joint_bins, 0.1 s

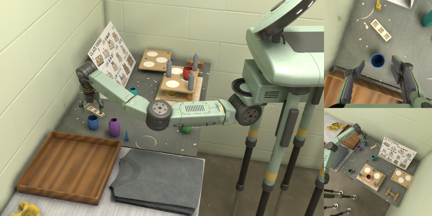R joints -15 91 75 57 87 93 41, 871 -212 114, 1 -24 -97, -100 -9 1, 69. Torso joints 620. Base. Camera 686 1216 1158, -8 -80 -59, -100 8 3

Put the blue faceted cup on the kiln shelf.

128 127 129 128 128 127 128 148 128 128 128 128
